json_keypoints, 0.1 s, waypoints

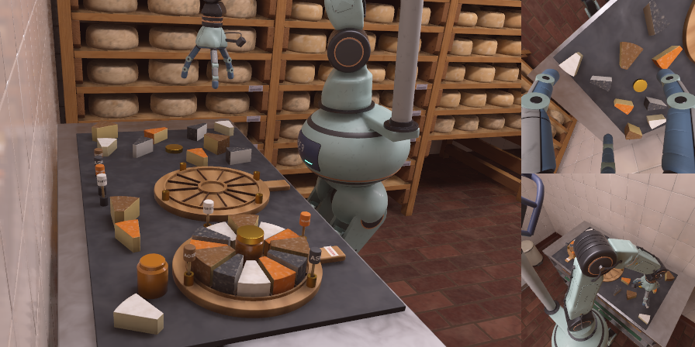R 333 -172 1015, 0 0 -100, 90 43 0, 142, tips 0 -82 147, 71 41 147, -71 41 147. Base. Camera 723 1294 1359, -34 -86 -39, -94 33 8
{"arm": {"points": [332.5, -172.5, 1135.2, 259.4, -207.3, 1015.1, 405.6, -137.2, 1015.3], "thumb": [0.0, -81.8, 146.7], "index": [70.7, 40.8, 146.7], "middle": [-70.8, 40.8, 146.7]}, "base": [0.0, 0.0, 0.000]}

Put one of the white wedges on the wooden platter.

{"arm": {"points": [306.5, -208.1, 1092.6, 227.8, -188.2, 972.7, 384.9, -228.2, 972.5], "middle": [-70.7, 40.8, 146.8]}, "base": [-0.2, 0.2, 0.000]}
